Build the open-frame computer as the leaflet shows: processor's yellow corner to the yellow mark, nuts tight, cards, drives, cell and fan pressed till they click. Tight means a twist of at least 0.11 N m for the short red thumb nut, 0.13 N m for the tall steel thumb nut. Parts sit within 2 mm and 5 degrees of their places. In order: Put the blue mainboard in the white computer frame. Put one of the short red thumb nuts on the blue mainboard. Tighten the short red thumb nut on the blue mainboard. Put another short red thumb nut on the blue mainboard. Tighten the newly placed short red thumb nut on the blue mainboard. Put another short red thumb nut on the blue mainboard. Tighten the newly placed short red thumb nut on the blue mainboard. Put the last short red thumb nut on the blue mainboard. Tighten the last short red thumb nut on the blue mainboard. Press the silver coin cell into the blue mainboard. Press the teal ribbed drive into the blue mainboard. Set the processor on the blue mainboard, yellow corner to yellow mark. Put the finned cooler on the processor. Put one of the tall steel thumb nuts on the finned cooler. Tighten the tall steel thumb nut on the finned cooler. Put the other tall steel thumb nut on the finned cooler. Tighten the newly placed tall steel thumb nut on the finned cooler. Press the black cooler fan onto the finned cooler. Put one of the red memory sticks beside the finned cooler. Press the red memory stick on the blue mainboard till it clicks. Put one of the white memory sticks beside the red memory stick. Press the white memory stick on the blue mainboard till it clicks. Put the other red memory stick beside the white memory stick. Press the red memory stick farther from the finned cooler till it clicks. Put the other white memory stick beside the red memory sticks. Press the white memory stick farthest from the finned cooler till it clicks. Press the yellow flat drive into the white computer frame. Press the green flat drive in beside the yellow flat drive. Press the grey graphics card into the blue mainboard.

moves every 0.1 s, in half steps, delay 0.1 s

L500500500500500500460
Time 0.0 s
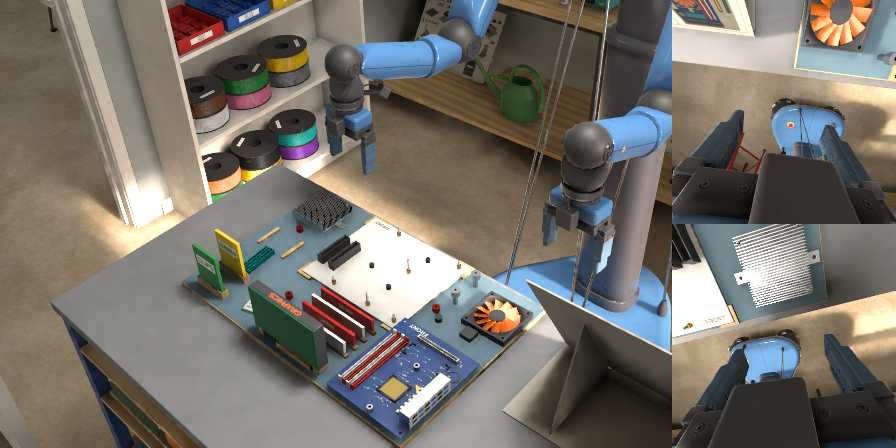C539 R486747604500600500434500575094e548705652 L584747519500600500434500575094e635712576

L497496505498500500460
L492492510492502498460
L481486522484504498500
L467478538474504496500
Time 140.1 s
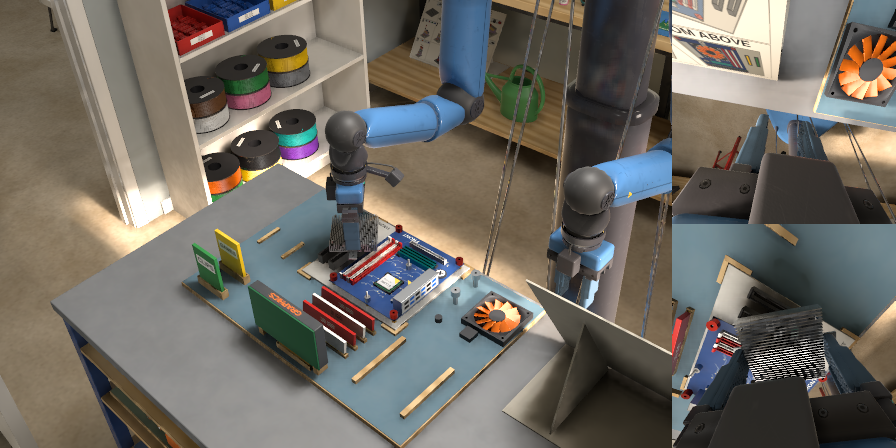C539 R487755554499600501514499599092e543717609 L581756502500600500429500570038e642713551

R549488409498566500500
R546490414498562500500
R542492423500556500500
R531500445500540500500
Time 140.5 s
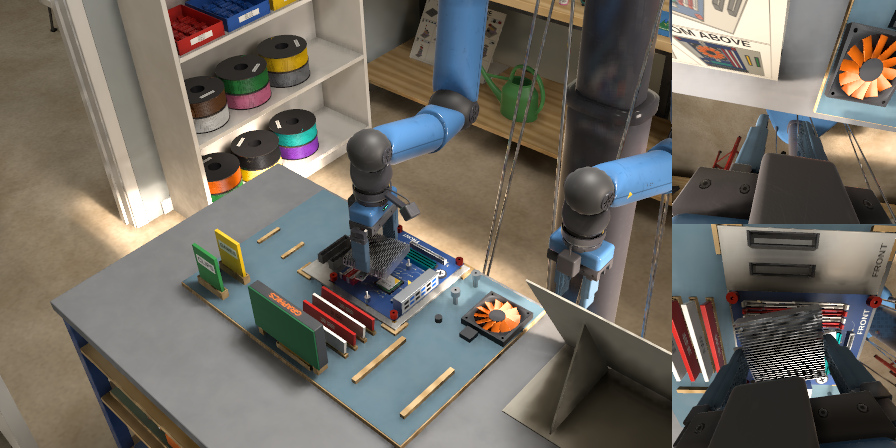C539 R498754535500600501558500581092e539716601 L581756502500600500429500570038e642713551

R518508467498524500500
R507506485498512500500
R503500497
hold
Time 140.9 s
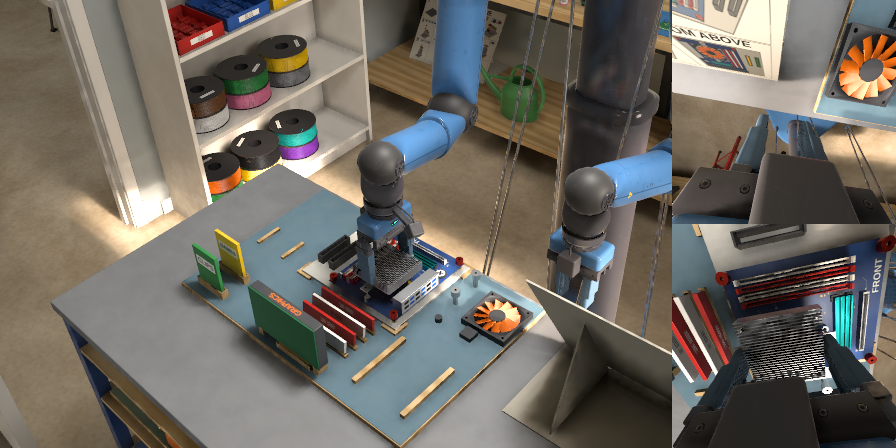C539 R501755528500600500571500570092e538715597 L581756502500600500429500570038e642713551

hold
R500502500
R500508500
R502514500
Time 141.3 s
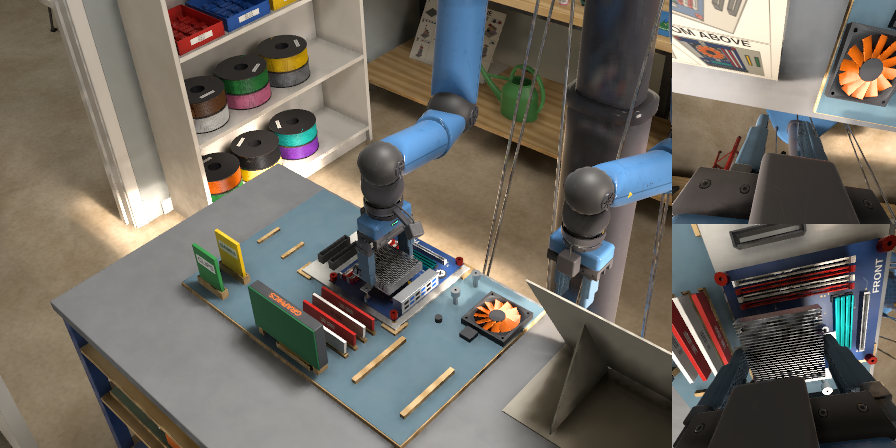C539 R501756529500600500571500571092e538715597 L581756502500600500429500570038e642713551

R502516500
R500518500
R500516500
R500508502
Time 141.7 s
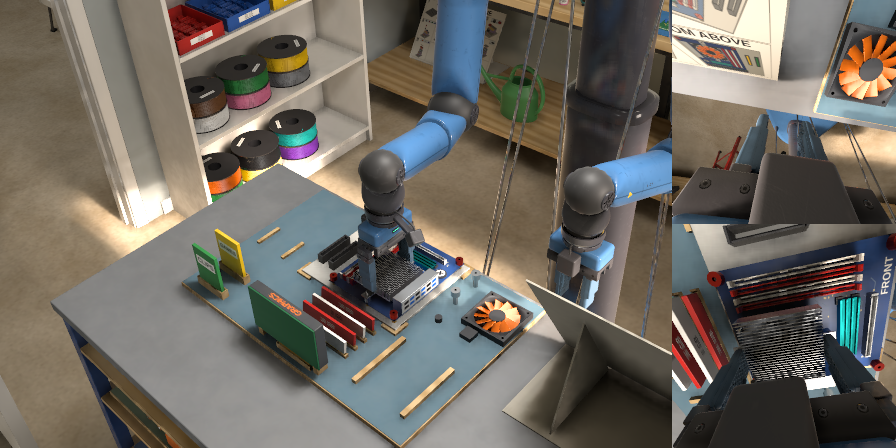C539 R501760529500600500571500571092e539715597 L581756502500600500429500570038e642713551

hold
R500500500
hold
R502502500500500500510
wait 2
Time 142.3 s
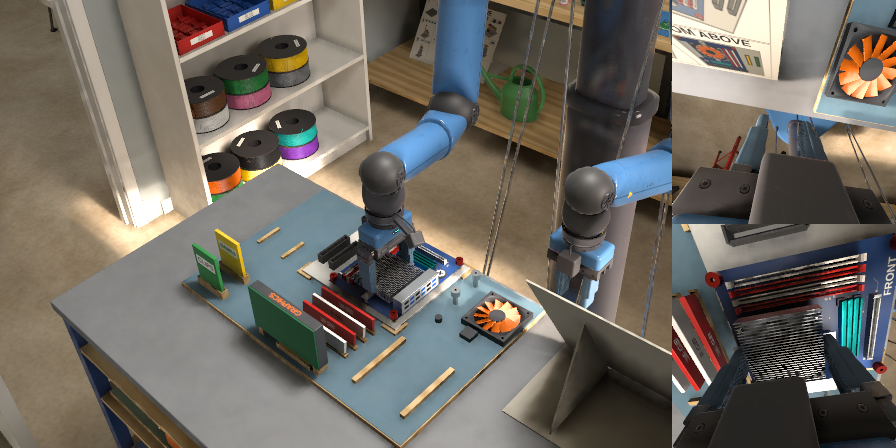C539 R501760529500600500571500571092e539715598 L581756502500600500429500570038e642713551

hold
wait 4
R500498500
R500486502
R497472503500498500500 L498498502500500500491
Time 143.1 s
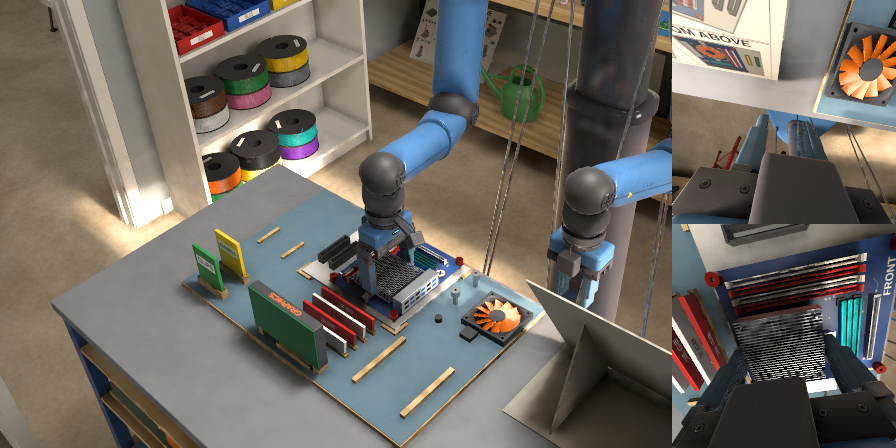C539 R501760529500600500571500571094e539715598 L581756502500600500429500570038e642713551

R484464517500488500500 L485496511
R466466531500476500500 L468494524
R446480549500460500500 L441492542
R431494562500448500500 L417490557
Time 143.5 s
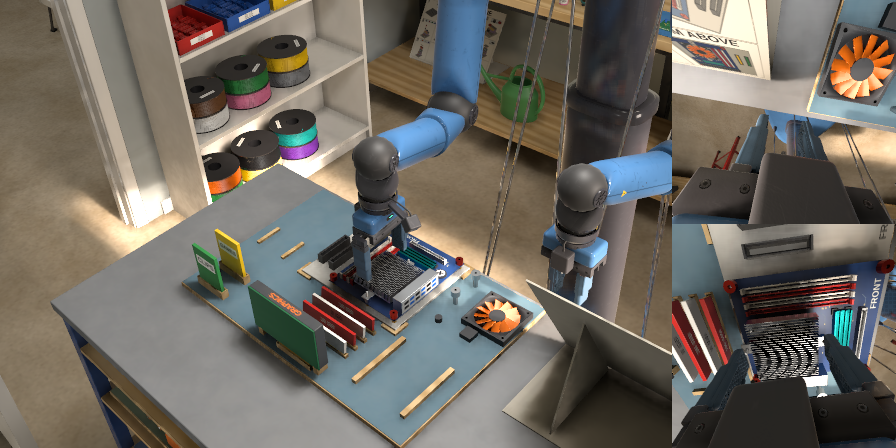C539 R498753532500600500564500577094e538715598 L578755504500600500429500570038e642714548

R423502571500444500500 L403496566
R422504573502444500500 L399504568
R423504571502444500500 L401514566
R423504571500444500500 L410520562
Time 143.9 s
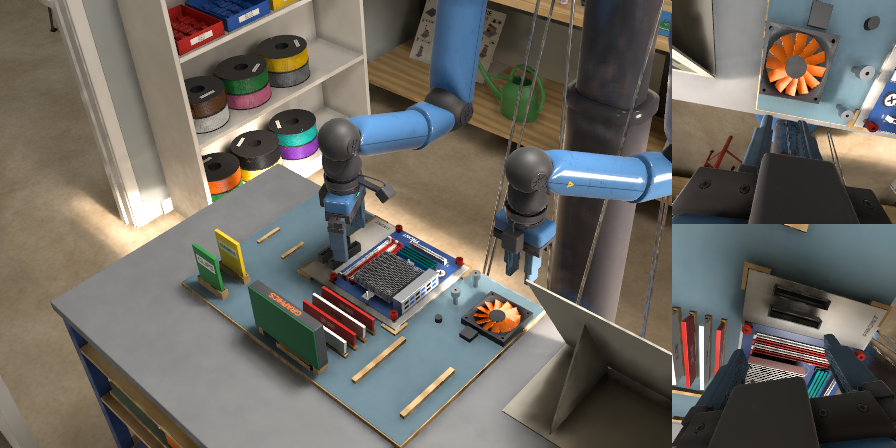C539 R482753547500600500528500596094e536716601 L558755518500600500429501570029e632716537

R422506573500442502500 L434518549
R425508571502444502500 L458510532
R430510566502448502500 L479504514
R435508559502454502500
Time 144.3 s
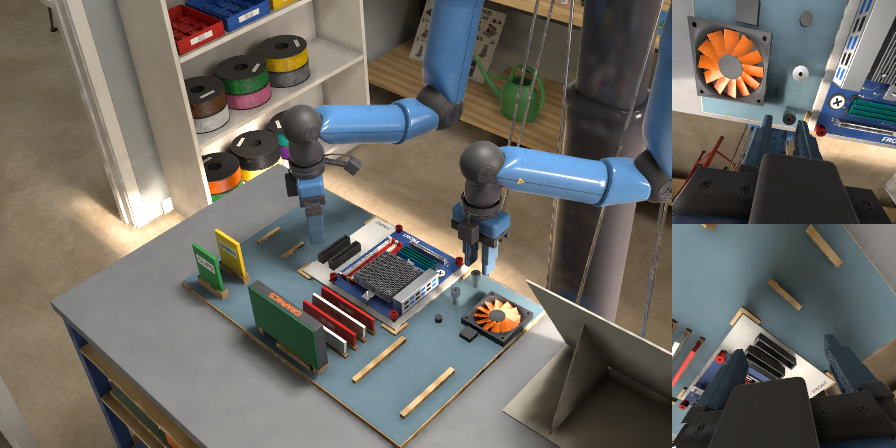C539 R467754561501600499490501599094e532715603 L544758528500600500429500570029e621717535

R454506543502466500500 L500500500
R472504524502478500500
R487504511
hold
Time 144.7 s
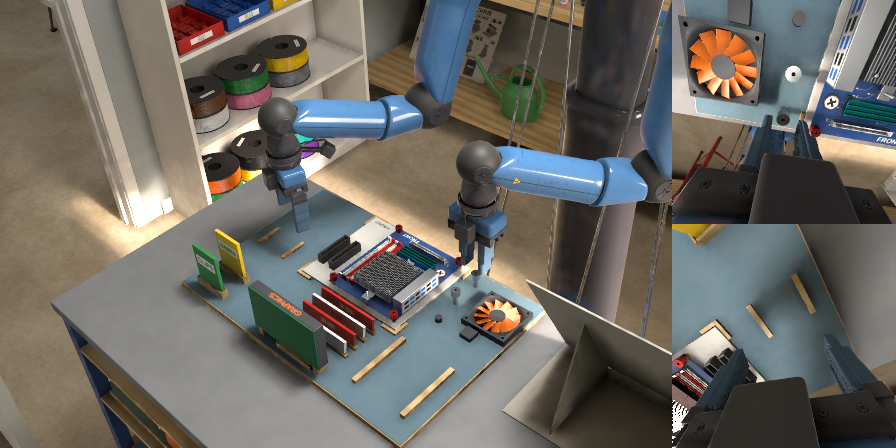C539 R455756573501600500459501591094e526714603 L542758529500600500429500570029e620717535

hold
hold
L500514498500502500500
L500526498
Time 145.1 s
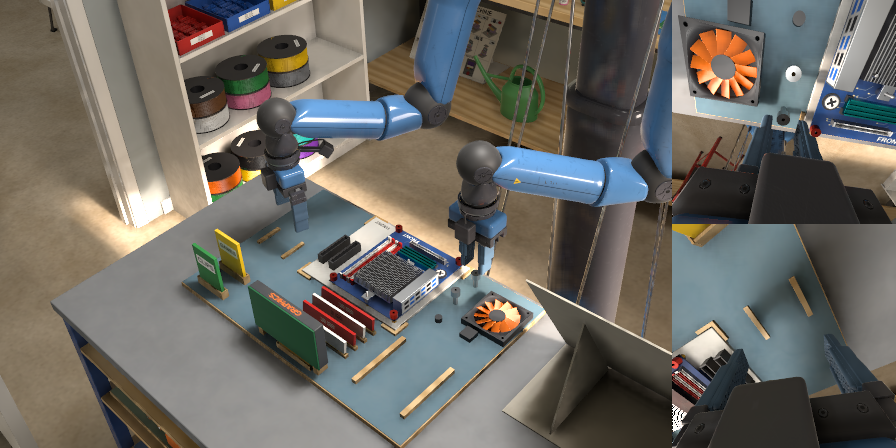C539 R454756573500600500458500591094e526714603 L542759529500600500429499570029e620717535

L502530500498502500500
L502528500
L500516500
L500504500
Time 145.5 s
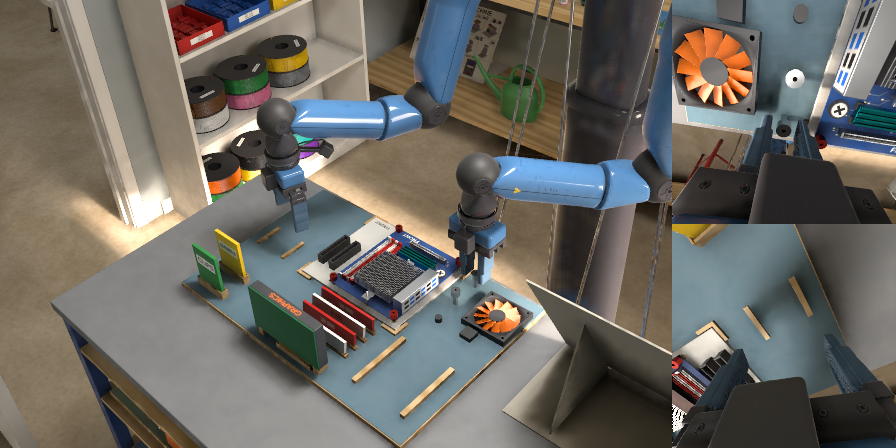C539 R454756573500600500458500591094e526714603 L542765529500600500430500571029e621717535

hold
L500500500500500500480
hold
hold
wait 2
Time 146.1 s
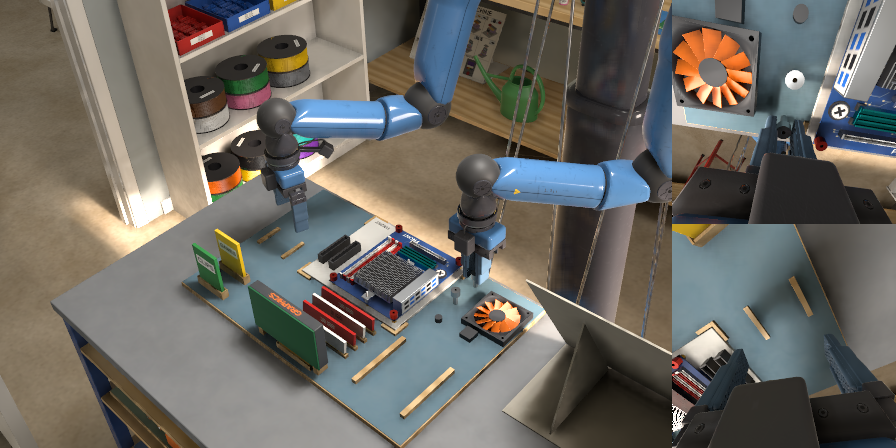C539 R454756573500600500458500591094e526714603 L542765529500600500430500571017e621717535

hold
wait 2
L502482500
L499464504
L493446515
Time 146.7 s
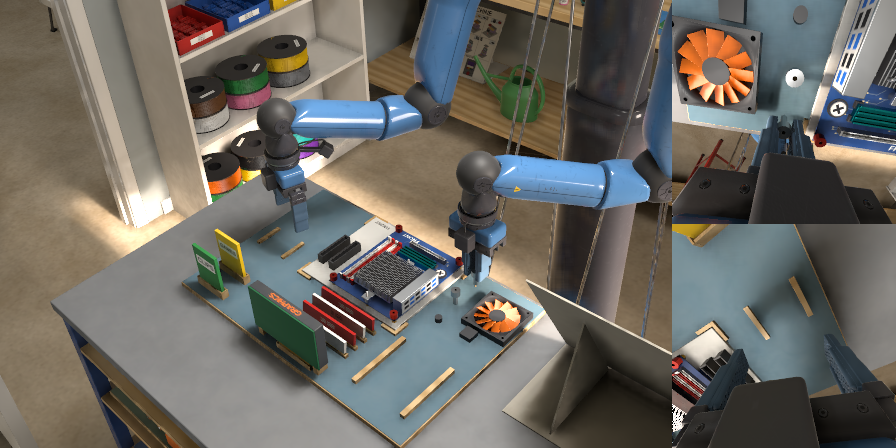C539 R454756573500600500458500591094e526714603 L542763529500600500430500571017e621717535

L481436531
L457446554
L433464569
L409476549
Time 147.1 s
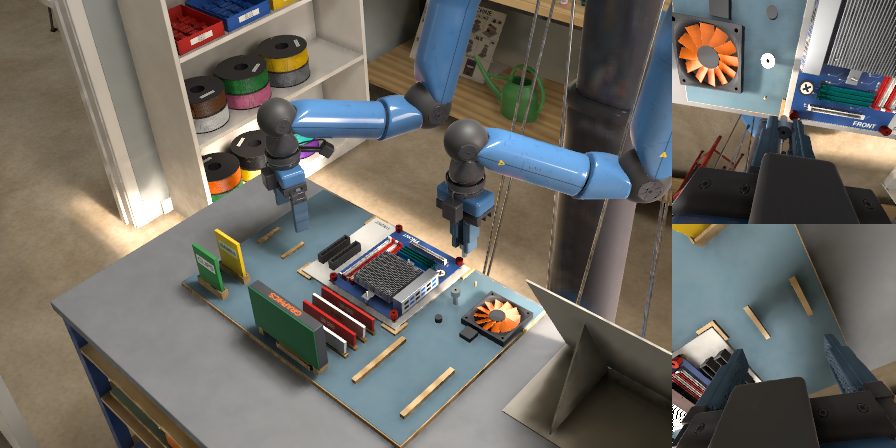C539 R454756573500600500458500591094e526714603 L536751538500600499430501571017e614716535

L396484518502500500500
L406494489
L428504476
L459520481
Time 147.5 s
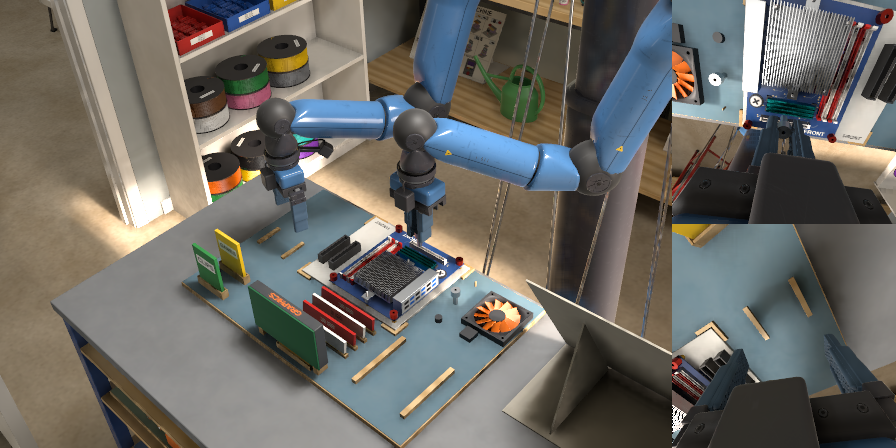C539 R454756573500600500458500591094e526714603 L515749541501600500430501571017e593712537

L484528490
L497520497
hold
L502500500
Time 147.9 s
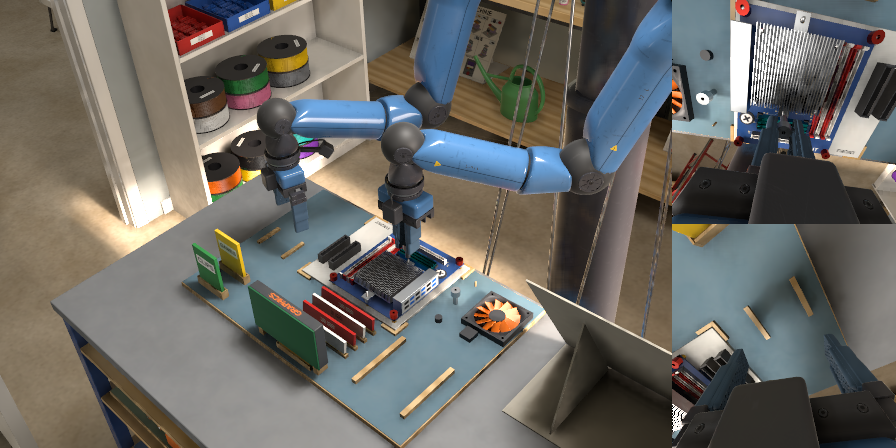C539 R454756573500600500458500591094e526714603 L511753539500600500430500571017e589711536

hold
hold
L500504500
L500508500
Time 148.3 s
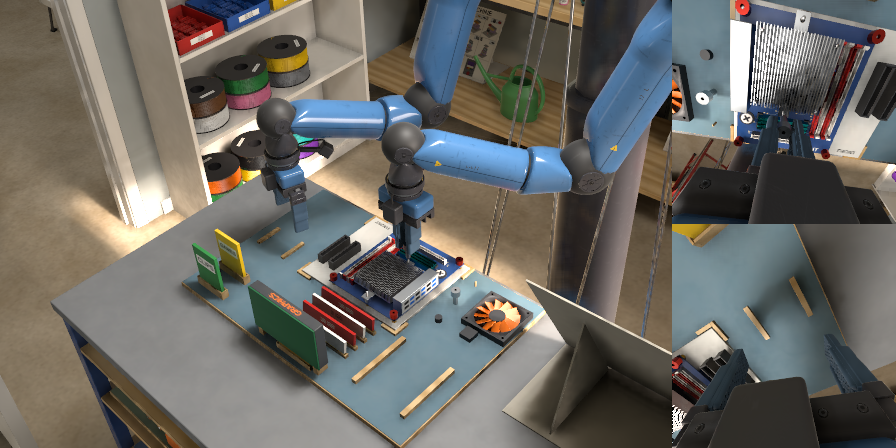C539 R454756573500600500458500591094e526714603 L511753539500600500430500571017e590711536

L500510500500498500500
L500512500
L500514500
L500512500
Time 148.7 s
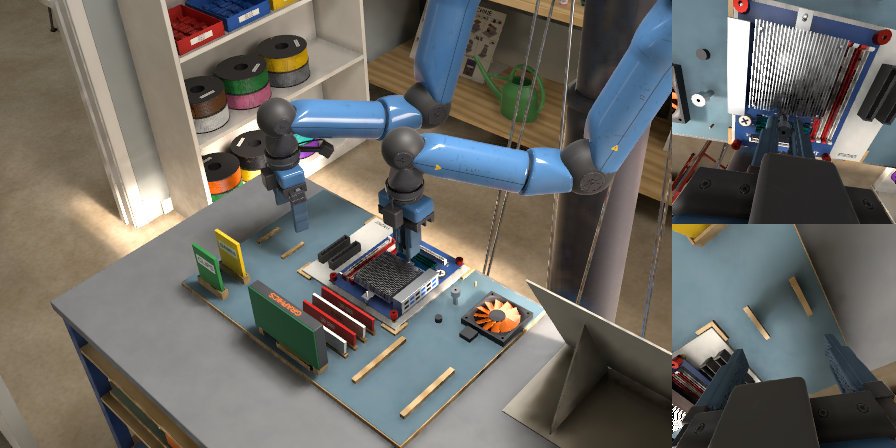C539 R454756573500600500458500591094e526714603 L511756539500600500429500571017e590711536

L500506500
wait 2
L500502500500500500510
L500502500500500500504
hold
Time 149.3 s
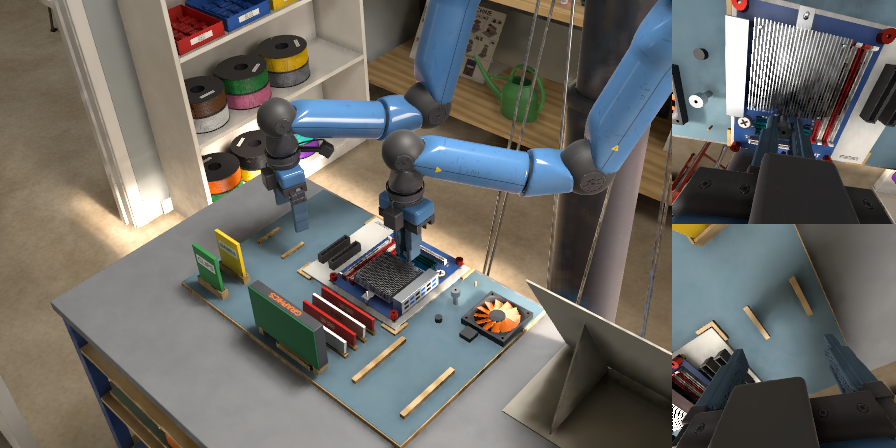C539 R454756573500600500458500591094e526714603 L511757539500600500429500571017e590711536

hold
L500500500
hold
hold
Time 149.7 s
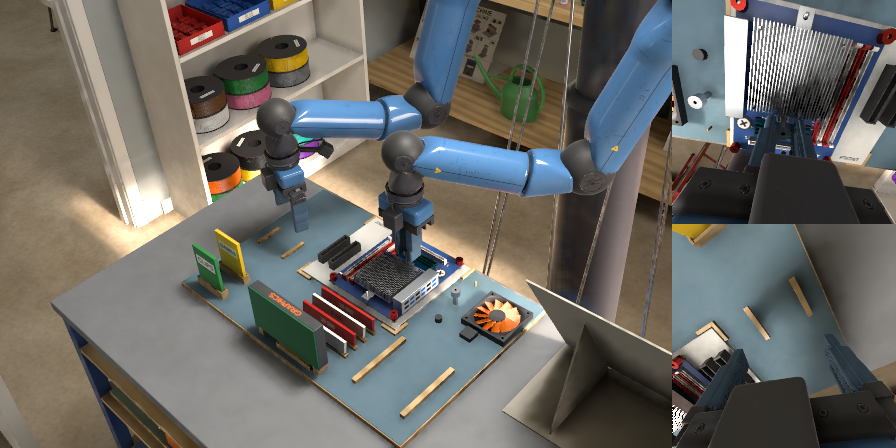C539 R454756573500600500458500591094e526714603 L511757539500600500429500571021e590711536

hold
L494498492
L484498478
L498498489
L534500522
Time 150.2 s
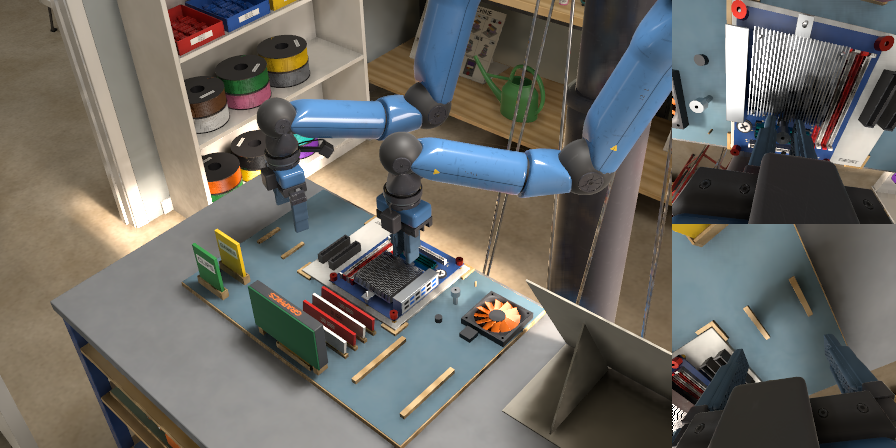C539 R454756573500600500458500591094e526714603 L510757537500600500429500571021e588710535

L545500539
L524500530
L489500504
L453500471
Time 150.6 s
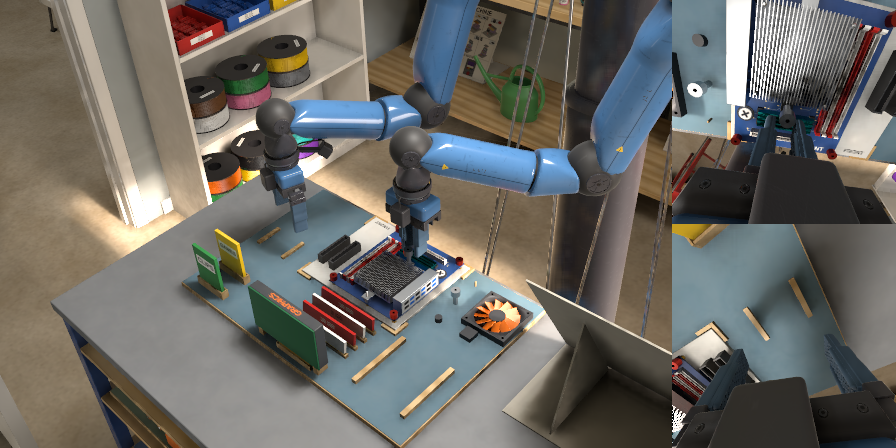C539 R454756573500600500458500591094e526714603 L515757542500600500429500570021e593712537

L454500459
L478498470
L515500497
L549500529
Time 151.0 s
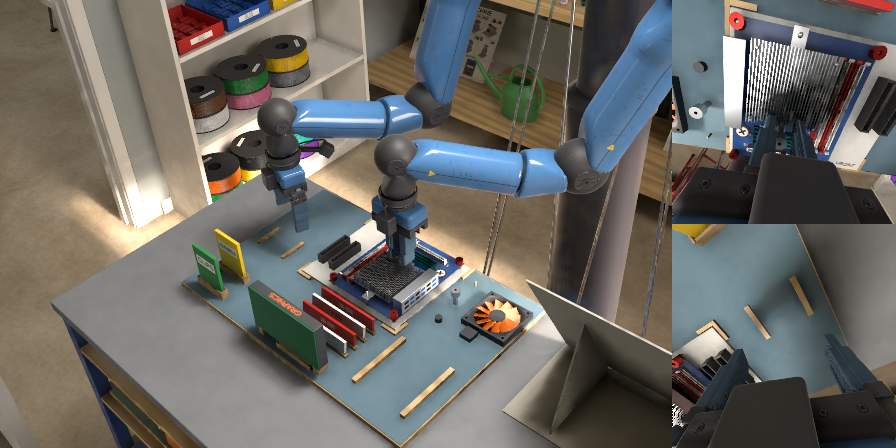C539 R454756573500600500458500591094e526714603 L508757536500600500429500570021e587709535

L550498542
L524498530
L485500503
L449500470
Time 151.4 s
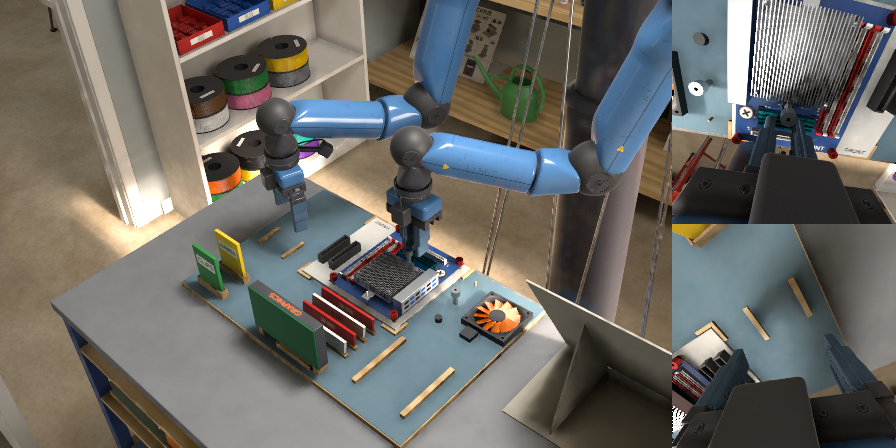C539 R454756573500600500458500591094e526714603 L515757542500600500429500571021e593712537

L452500458
L478500470
L515500499
L549498529
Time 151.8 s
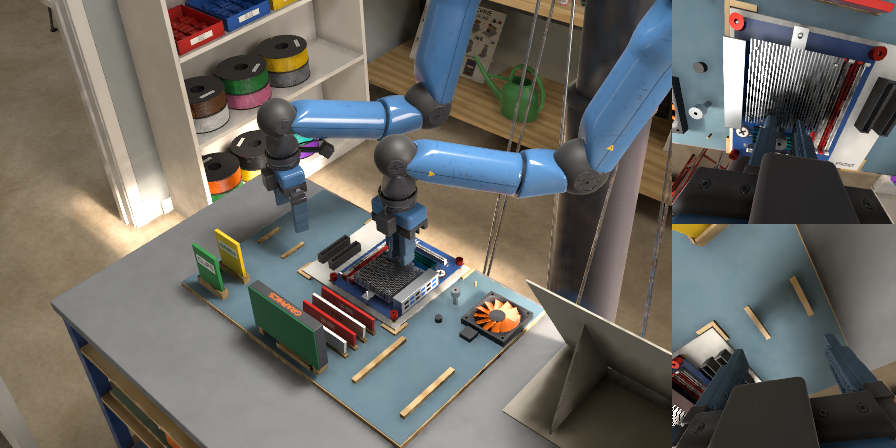C539 R454756573500600500458500591094e526714603 L508757536500600500429500571021e587710535

L550496542
L524498530
L485500501
L449500470
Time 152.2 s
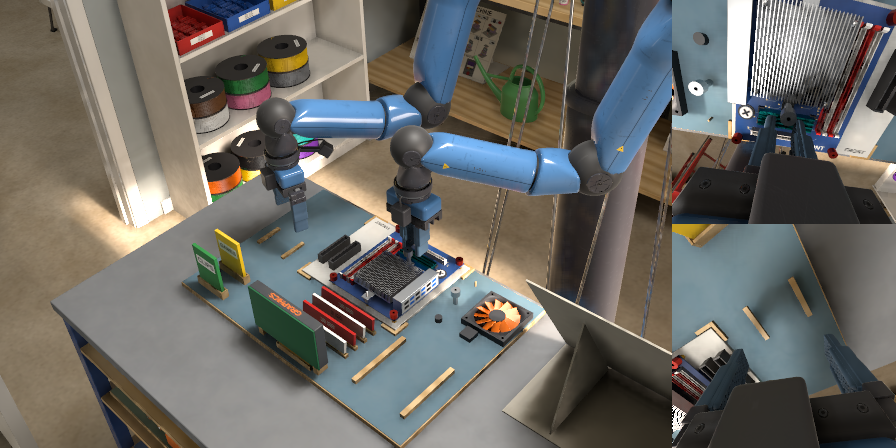C539 R454756573500600500458500591094e526714603 L515757542500600500429500570021e593712537

L451500460
L480500471
L515498499
L548498531
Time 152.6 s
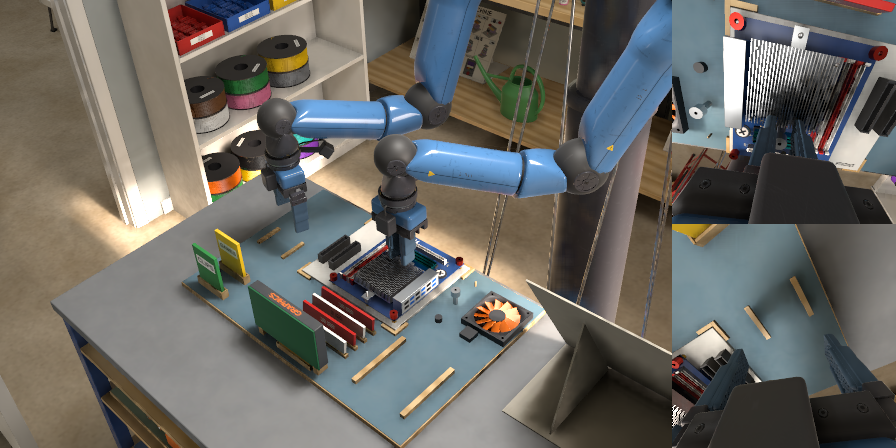C539 R454756573500600500458500591094e526714603 L508757536501600500429500571021e587709535

L548498542
L522500530
L485500501
L452500469
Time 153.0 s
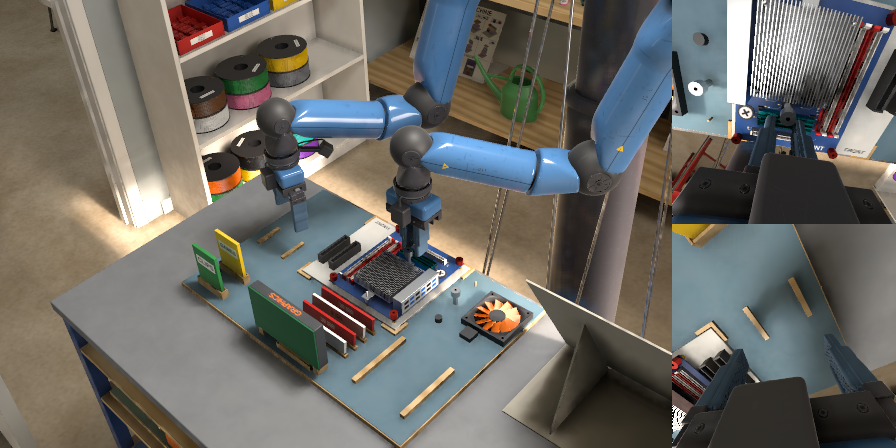C539 R454756573500600500458500591094e526714603 L515757543500600500429500571021e593712537

L452502458
L480500471
L515500499
L548498531
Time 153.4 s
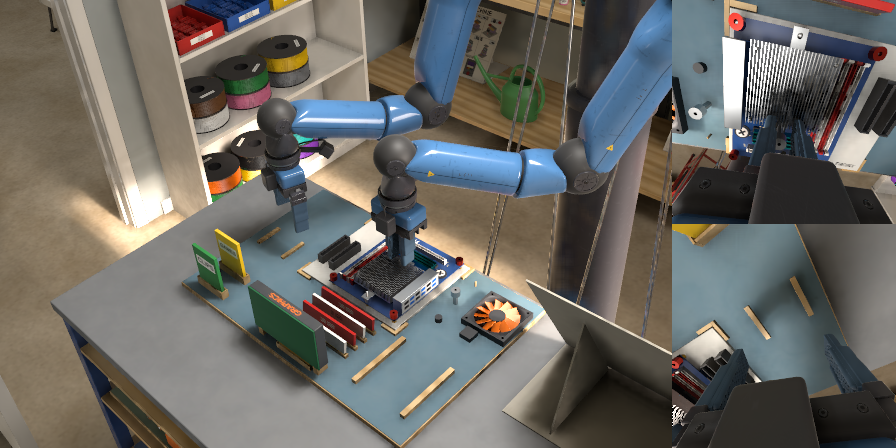C539 R454756573500600500458500591094e526714603 L508757536501600500429500570021e587709535

L550498542
L522498530
L485500503
L455500473
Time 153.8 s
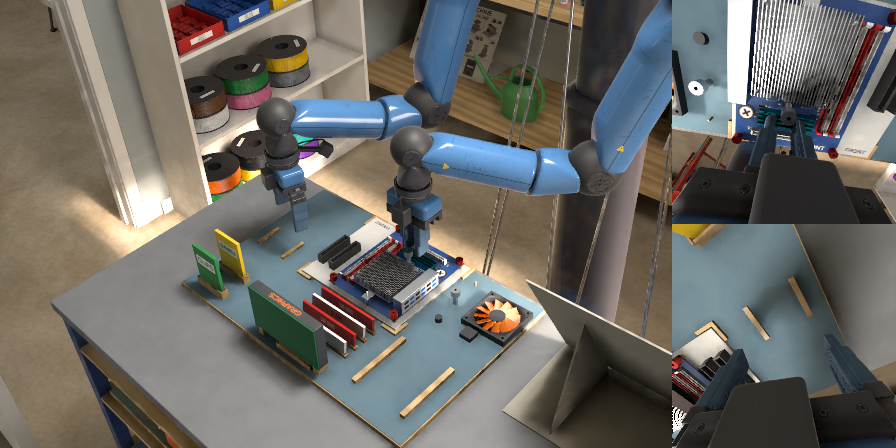C539 R454756573500600500458500591094e526714603 L515757542500600500429500571021e593712537

L455502463
L475500474
L494498488
L503498497
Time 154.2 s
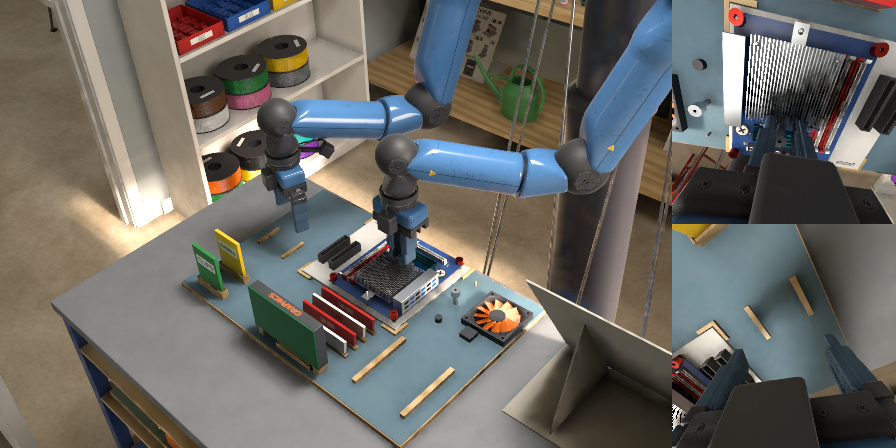C539 R454756573500600500458500591094e526714603 L509757537501600500429500570021e587710535

hold
hold
L500500498
hold
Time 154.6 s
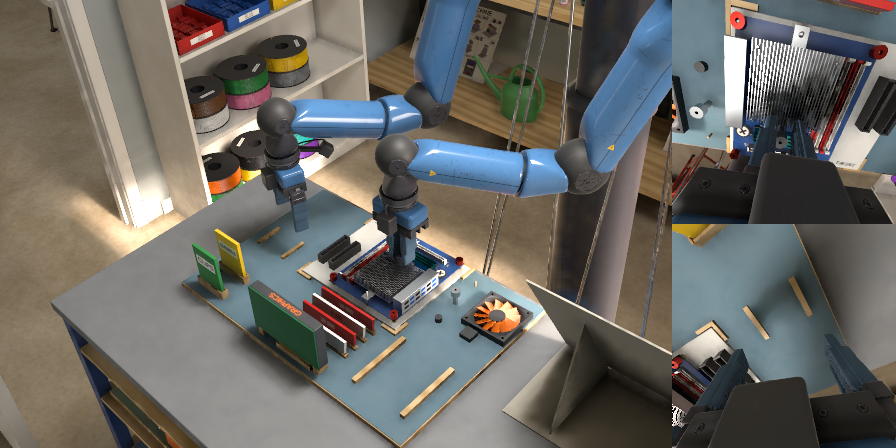C539 R454756573500600500458500591094e526714603 L508757536500600500429500571021e587710535

hold
L498500500
hold
hold
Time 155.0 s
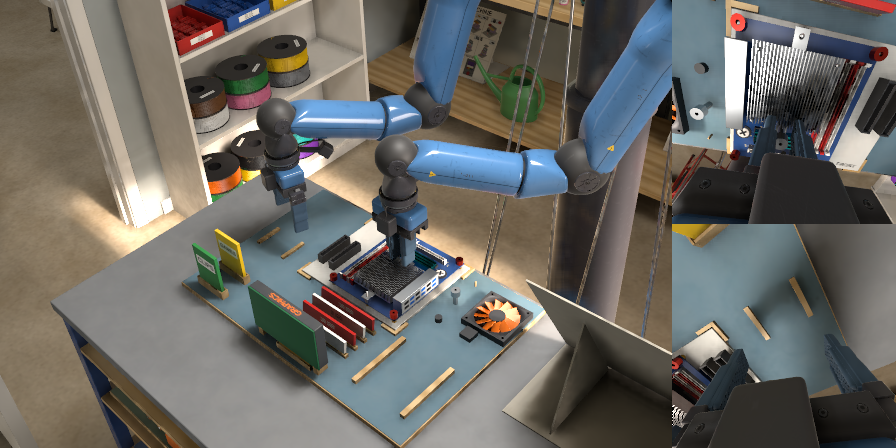C539 R454756573500600500458500591094e526714603 L508757536500600500429500571021e587710535

L504500499
L512500503
L529500517
L541500530
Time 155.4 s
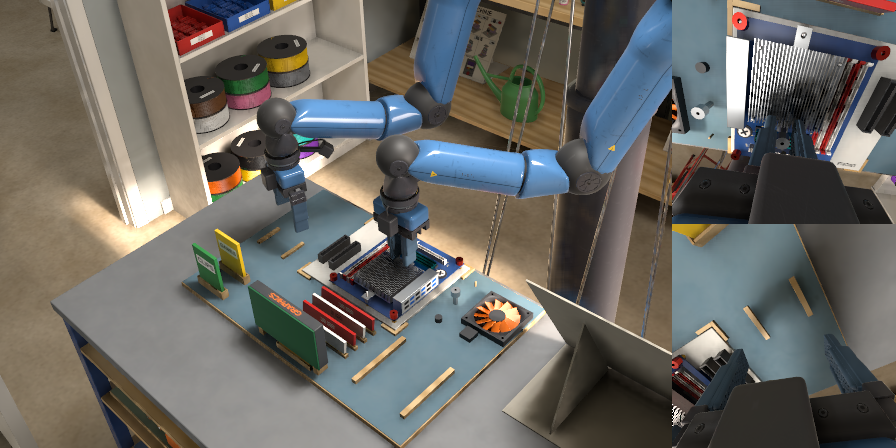C539 R454756573500600500458500591094e526714603 L509757536500600500429500571021e588710535

L528500529
L504500517
L475500492
L457498472
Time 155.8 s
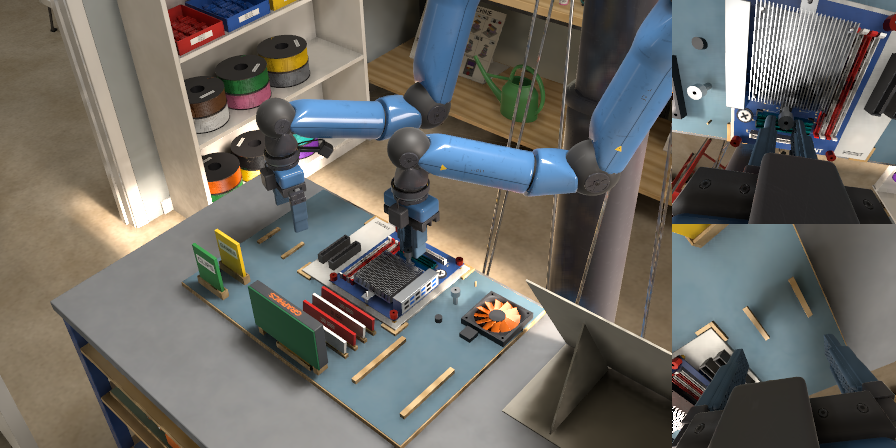C539 R454756573500600500458500591094e526714603 L513757541500600500429500570021e592712537

L472498471
L498498483
L527500508
L543498528
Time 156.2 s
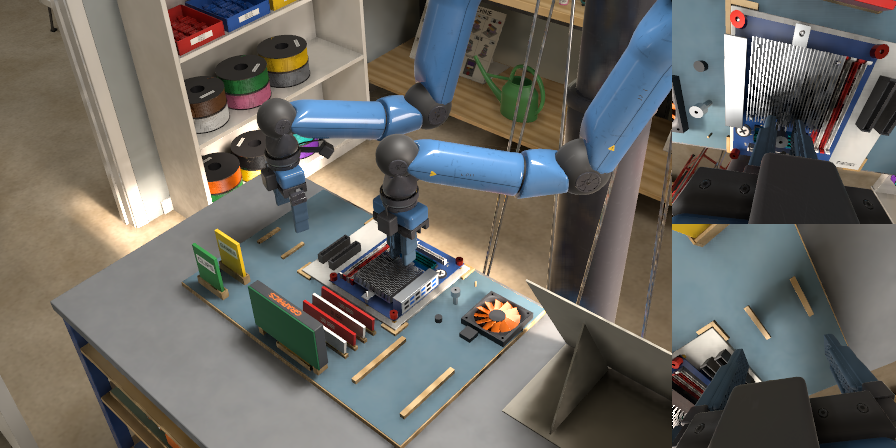C539 R454756573500600500458500591094e526714603 L509757536500600500429500571021e588710535

L530498529
L504500517
L473500492
L457500472
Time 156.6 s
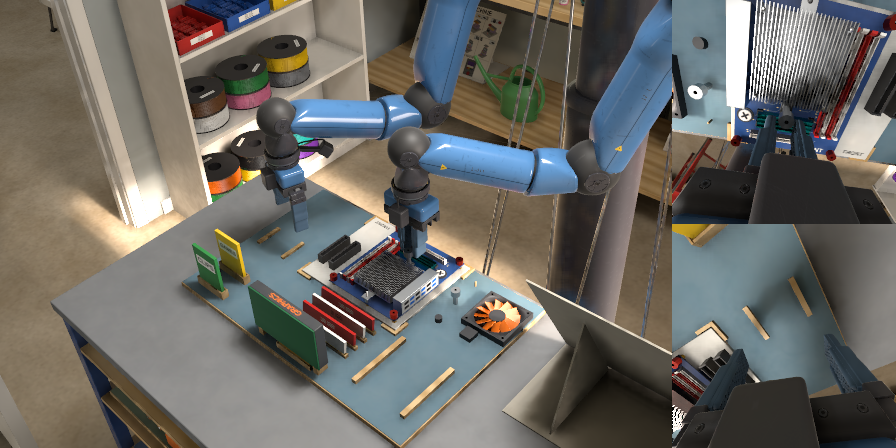C539 R454756573500600500458500591094e526714603 L514757542500600500429500570021e592712537

L472500471
L497498485
L527498508
L545500528
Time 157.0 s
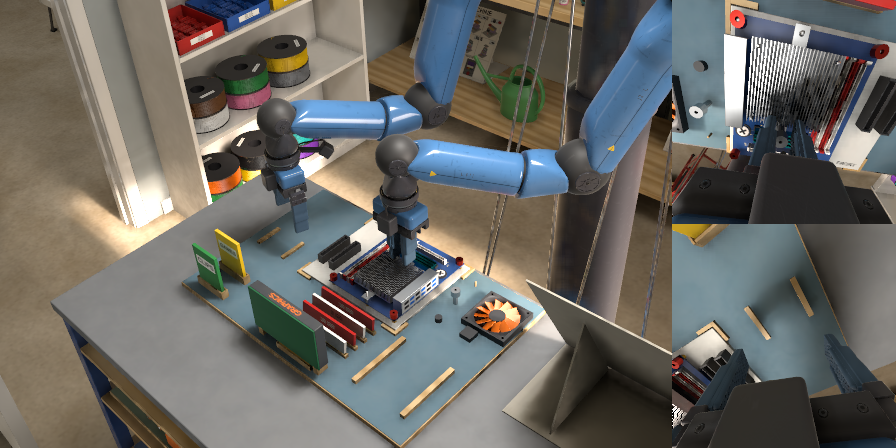C539 R454756573500600500458500591094e526714603 L509757536500600500429500571021e588710535

L530500529
L504500517
L473500492
L457500472
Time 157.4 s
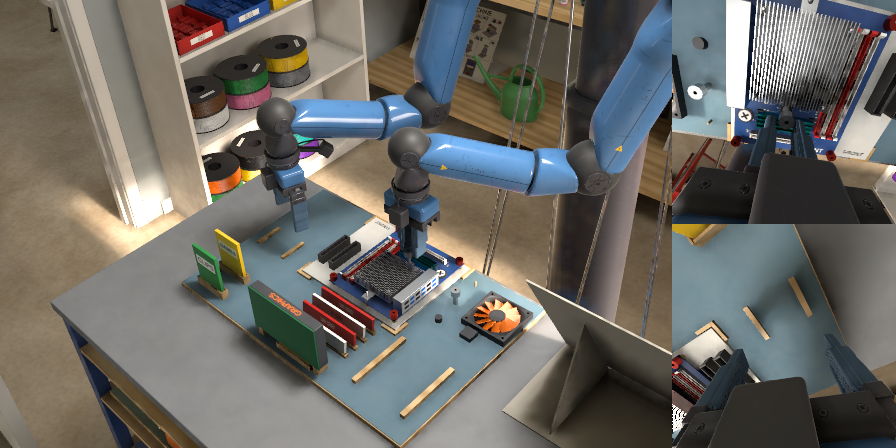C539 R454756573500600500458500591094e526714603 L514757541500600500429500570021e592712537

L472500471
L496498483
L527498508
L545498528
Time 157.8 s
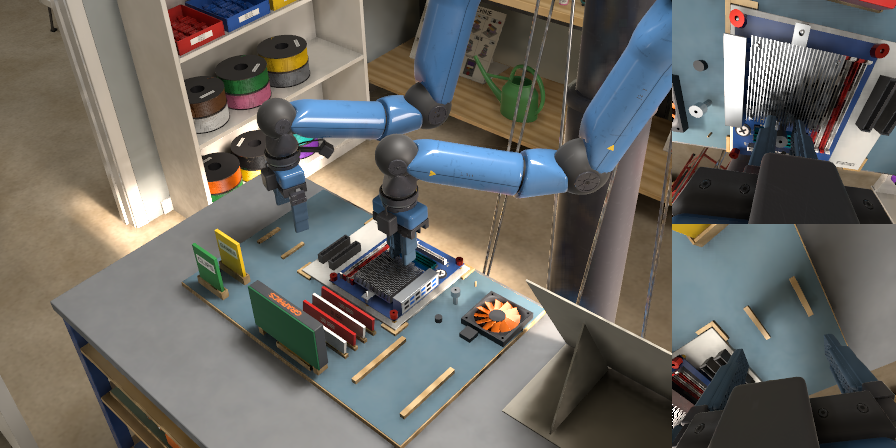C539 R454756573500600500458500591094e526714603 L509757536501600500429500571021e588710535

L528500529
L502502517
L477500495
L462500477
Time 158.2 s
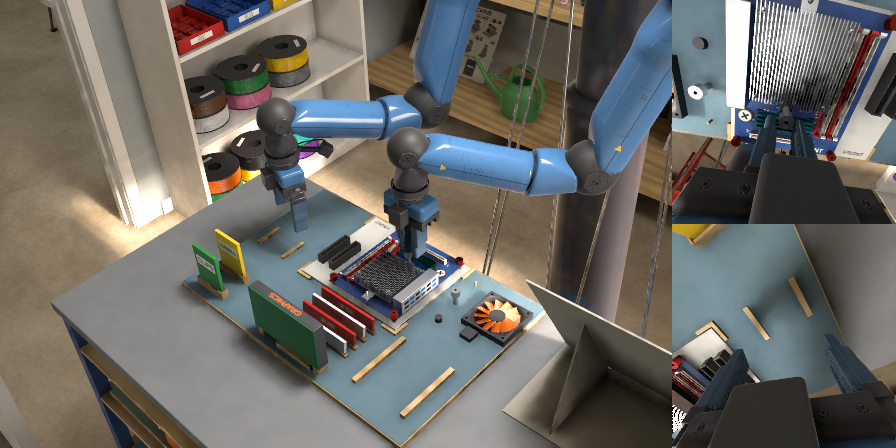C539 R454756573500600500458500591094e526714603 L514757541501600500429500570021e592711537

L479500483
L503498497500502502478
L511498505
L507500504500500502500
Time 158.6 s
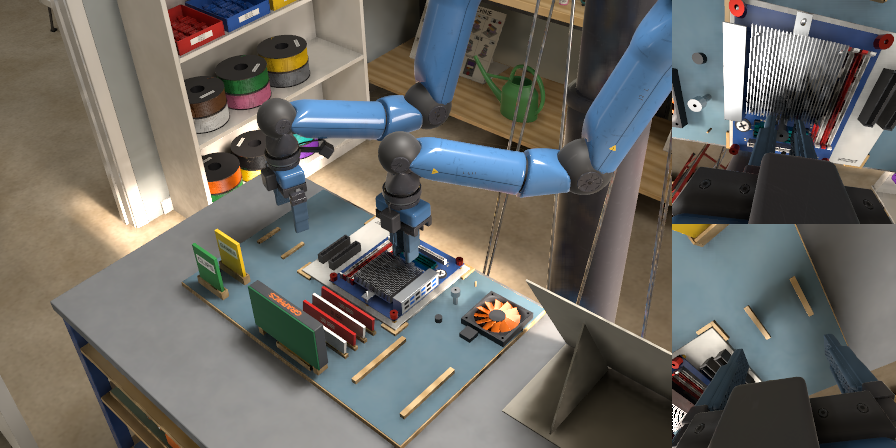C539 R454756573500600500458500591094e526714603 L510757538501600500429500571021e589710536

hold
hold
hold
L502500500502506500500
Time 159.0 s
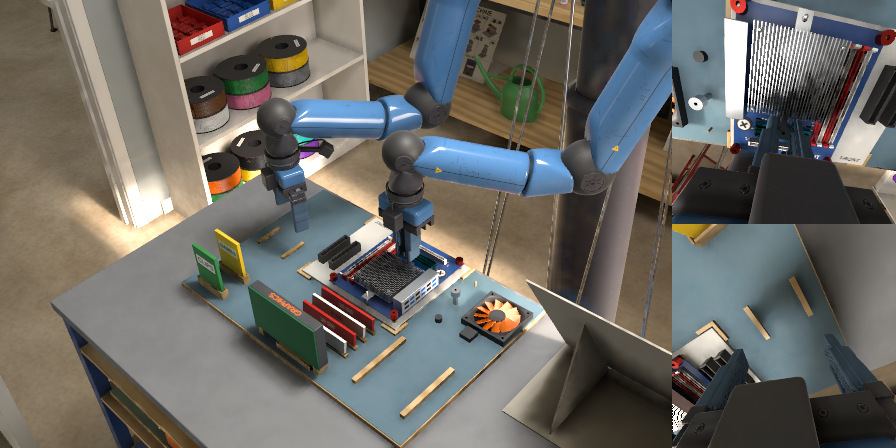C539 R454756573500600500458500591094e526714603 L511757539500600500430500571016e590711536

L502500500500544500500
L502500500500578500500
L502500500500558498500
hold
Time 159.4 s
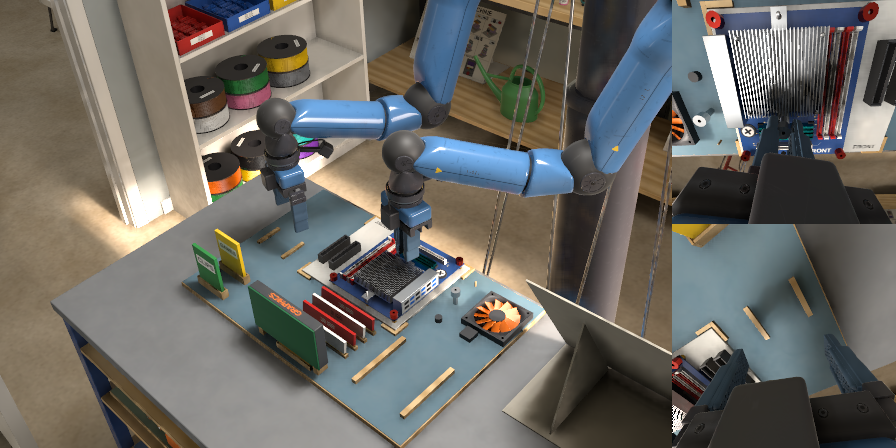C539 R454756573500600500458500591094e526714603 L511757539499600500454500589016e590711536

L502500500500504500500
hold
L502500500500508500500
L502500500500538500500
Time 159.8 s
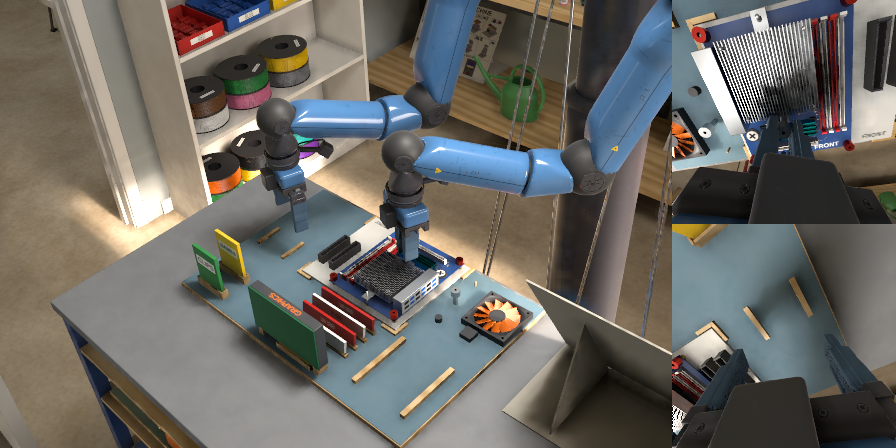C539 R454756573500600500458500591094e526714603 L511757539500600500462500593016e590711536

L502500500500572500500
L502500498500588500500
L500500498500584500510
L500500498500554500504
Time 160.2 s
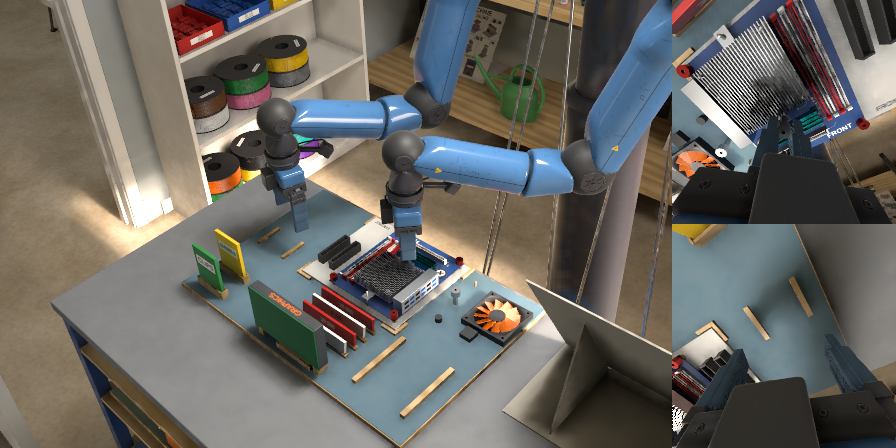C539 R454756573500600500458500591094e526714603 L511757539500600500497500600016e590711536

L500496498
L500480498
L503466495500496500507
L516466483500482500500
